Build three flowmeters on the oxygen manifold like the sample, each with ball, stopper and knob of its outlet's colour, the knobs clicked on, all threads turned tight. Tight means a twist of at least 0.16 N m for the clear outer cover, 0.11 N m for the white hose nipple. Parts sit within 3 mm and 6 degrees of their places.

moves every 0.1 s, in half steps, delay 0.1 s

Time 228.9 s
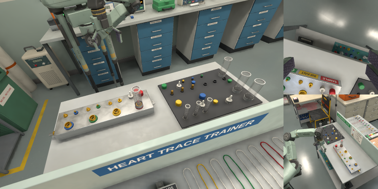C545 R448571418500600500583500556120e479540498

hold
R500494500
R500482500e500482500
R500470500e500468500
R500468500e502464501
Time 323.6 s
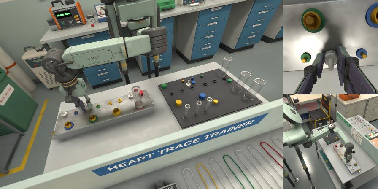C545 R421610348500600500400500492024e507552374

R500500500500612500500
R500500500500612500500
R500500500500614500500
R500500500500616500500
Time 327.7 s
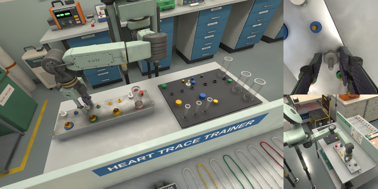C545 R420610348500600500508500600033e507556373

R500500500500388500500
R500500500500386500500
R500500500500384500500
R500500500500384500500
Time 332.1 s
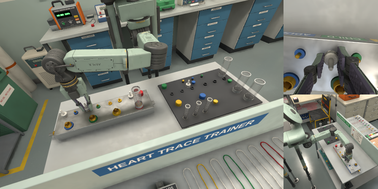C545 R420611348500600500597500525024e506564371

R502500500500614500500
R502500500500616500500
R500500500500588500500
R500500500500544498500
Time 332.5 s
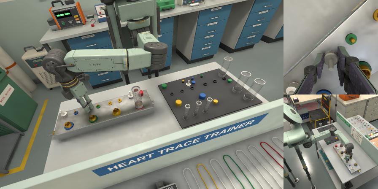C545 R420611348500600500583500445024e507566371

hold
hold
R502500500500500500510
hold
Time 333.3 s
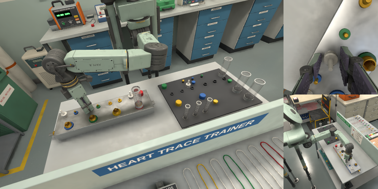C545 R420611348500600500571500429034e506566371

R500500500500412500500
R500500500500390500500
R500500500500386500500
R500500500500388500500
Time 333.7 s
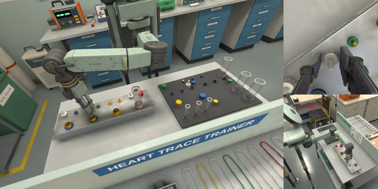C545 R420611348500600500594500465034e507564371

R500500500500386500500
R500500500500386500500
R500500500500386500500
R500498500500384502500
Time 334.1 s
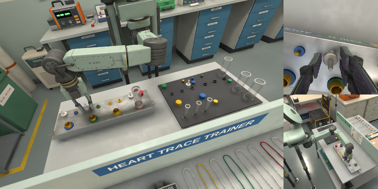C545 R420611348501600500585500552034e507561372

R500500500500388502500
R500500500500388500500
R500500500500388500500
R500500500500384500500
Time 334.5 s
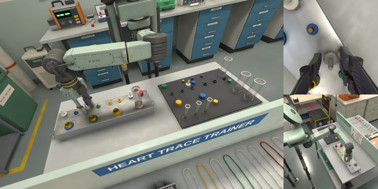C545 R421611348500600500529500596034e507557373

R500500500500386500500
R500500500500388500500e499484504
R500500500500386500500
R500500500500388500500
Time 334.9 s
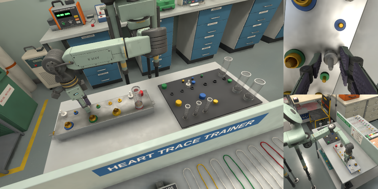C545 R421611348500600500441500580034e507552374

R500500500500386500500
R500498500500386502500e501490504
R500498500500388500500e502504500
R500500500500388500500
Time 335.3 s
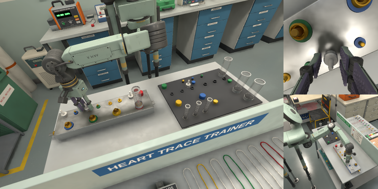C545 R420611348500600500401500511034e507548375

R500500500500386500500e500500500
R500500500500386500500e502506498
R500502500500392500500
R500500500500432500500
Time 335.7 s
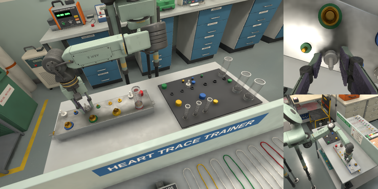C545 R420611348500600500424500435034e507549375

R500498502500474500500
R500500500
R500500498500500500483
hold
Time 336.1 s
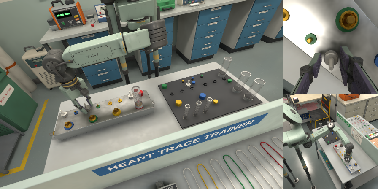C545 R421611348500600500447500415034e506547376

R500500500
hold
hold
hold
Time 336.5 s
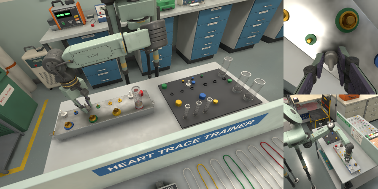C545 R421611348500600500447500415025e507547376

hold
R500500500500500500490
R498500500500508500500
R498500500500544500500
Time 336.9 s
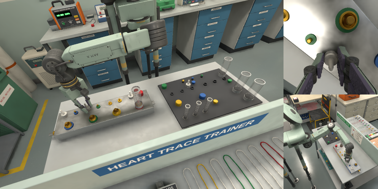C545 R421611348500600500447500415024e506547376

R498500500500584500500
R500500500500606500500
R500500500500610500500
R500500500500610500500
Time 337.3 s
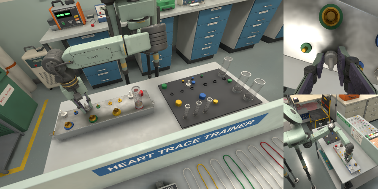C545 R421611348500600500413500450024e507550374

R500500502500610500500e500532490
R500500502500610500500
R500502502500610500500
R500502502500608500500
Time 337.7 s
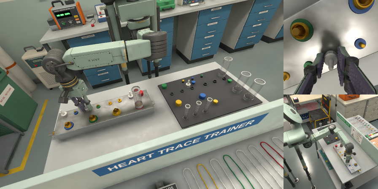C545 R420611348500600500402500518024e507556373

R500502502500610500500
R500500502500610500500
R500500502500610498500
R502500502500608498500
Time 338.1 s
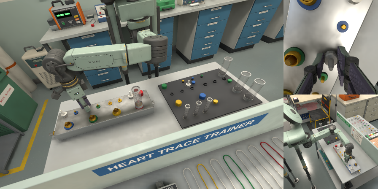C545 R420611348500600499443500582024e507560372

R502500502500610500500
R502500500500608500500
R502500500500612498500
R502502500500610498500
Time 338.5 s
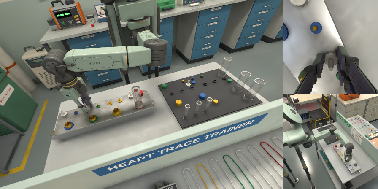C545 R420611348500600500518500598024e507563371

R502502500500608500500
R502502500500610500500
R502502500500610498500e502492502
R502502500500610500500
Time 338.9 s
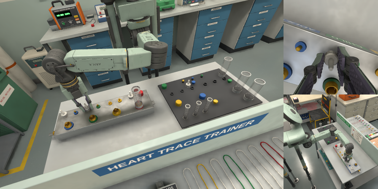C545 R420611348500600500582500557024e507565371

R502502500500606500500
R502500498500588500500
R500500498500568500500
R500500498500558500500
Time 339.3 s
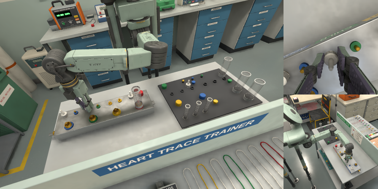C545 R420611348500600500598500478024e507565371

R500500500498556500500
R500500500498558500500
R500500500500554500500
R500500500500536500500
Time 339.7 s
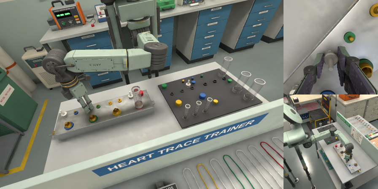C545 R420611348500600499581500442025e506566371

R500500498500516500500
hold
hold
R500500500500502498511
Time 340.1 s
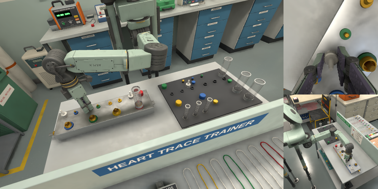C545 R420611348500600500572500430024e506567371

hold
R500500500500502500500
hold
hold
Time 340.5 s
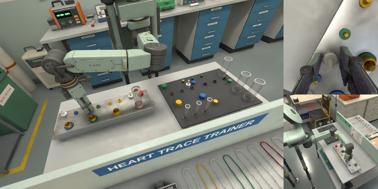C545 R420611348500600500571500430036e506566371

hold
R502486500500498500500
R506468501500494500500e505462507
R514444504500486500500e512438514
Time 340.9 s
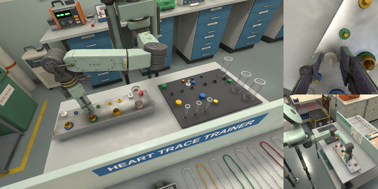C545 R421609348500600500572500430035e506566371

R519432507500478500500e516438517
R525440508500470500500e520458515
R529458508500466500504
R533480509500462500500
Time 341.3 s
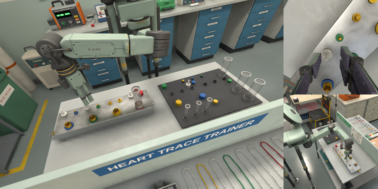C545 R425597349500600500583500444035e509555374

R535490509500460500500
R535494509500460500500
R537494512502460500500
R537494512502460500500
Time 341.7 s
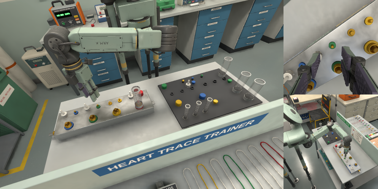C545 R432594351500600499595500469039e516552377

R535496509500460500500
R535496509500460498500
R535494509500460498500
R535494509500462500500
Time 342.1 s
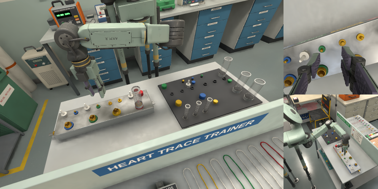C545 R440593353500600500600500498039e523549380

R535494511502462500500
R535494511502460500500
R535494509500460500500
R535494509500460500500
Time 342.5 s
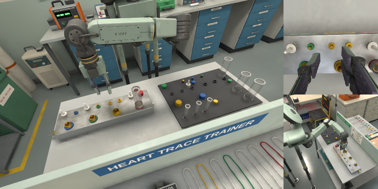C545 R447592356500600500596500527039e530547385

R535494509500460500500
R535496511500460500500
R535496511500462500500
R535494509500462500500
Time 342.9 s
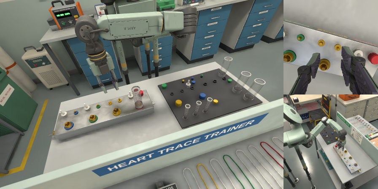C545 R455591358500600500584500554039e537544390

R535494509502460500500
R533494511502460500500
R535494511500460498500e525498522
R535494509500462498500e526514514
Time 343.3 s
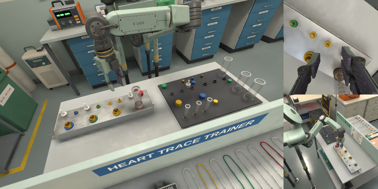C545 R462590360500600500565500576039e543541396

R535496509500462500500e527510520
R535496509500460500500
R535494511500460500500
R535494511502460500500
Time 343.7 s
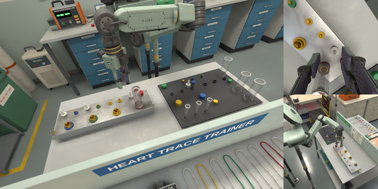C545 R469589362500600499541500591039e549542401

R537494510502460500500
R535494509500462500500
R535496511500462500500e522504526
R535498511500460500500e522520515
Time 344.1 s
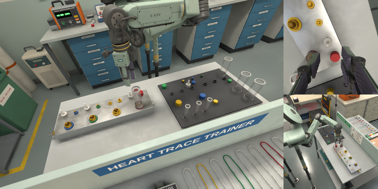C545 R476588364500600500517500599039e553539409

R535502509500458500500e523516522
R535504509500460498500
R535506509500460498500
R535508509500460500500
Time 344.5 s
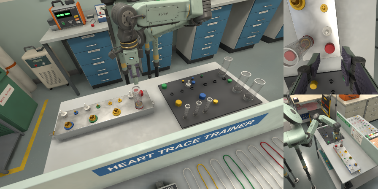C545 R484588366500600500484500599039e558542414

R537510510500460500500
R537508512500460500500
R535508511500460500500e520510529
R535508509500460500500e523528520
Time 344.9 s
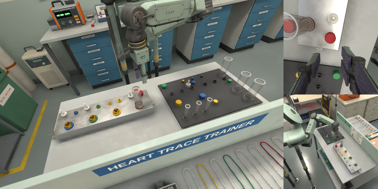C545 R491590369500600500456500590039e562540422

R535510509502462500500
R535510511502462500500
R535508511500460500500
R535508509500460500500
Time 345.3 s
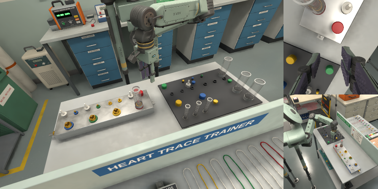C545 R499592371500600500432500574039e566544428

R535508509500460500500
R535508511500462500500
R535508511500460500500
R535508509500460498500e510504530
